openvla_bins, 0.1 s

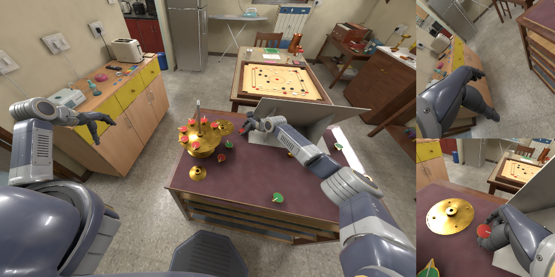R 199 -47 801, -44 50 74, 21 -75 63, 21, tips 15 21 124, 15 70 125, 7 44 68, -10 40 60, -20 39 55. L -460 -28 623, 0 65 76, -12 76 -64, 96, tips 15 12 123, 21 -106 124, 4 -106 125, -13 -107 122, -28 -104 102. Base. Head 12 49. Camera 1439, 0 -65 -76

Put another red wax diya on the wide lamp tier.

127 125 123 128 128 128 15 128 128 128 128 128 128 128 128 127 128 128 127 128 128 128 128 128 128 128 128 128 255 128 128 128 128 128 128 128 128 128 128 128 128 128 128 128 128 128 128 128 128
